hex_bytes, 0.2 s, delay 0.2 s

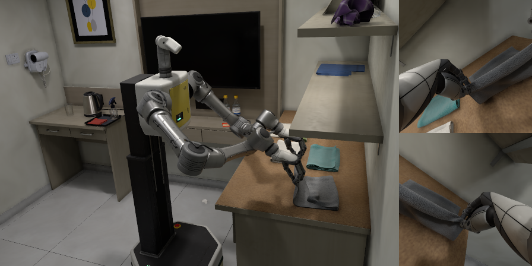R 356 759 1341, 18 98 -8, 90 -19 -39, 2, tips 18 50 134, 26 68 135, 6 69 136, -11 62 131. L 422 758 1560, 19 98 -5, -94 19 28, 0, tips 19 -52 133, 24 -69 135, 6 -67 135, -11 -64 131. Base. Camera 887, -2 36 93, 100 7 0

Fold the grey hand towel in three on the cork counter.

8138E58597C88057C0FFF8008008008008008008008008008008008007FB72785284481A7FAFFF800800800800800800800800800800800800800800800
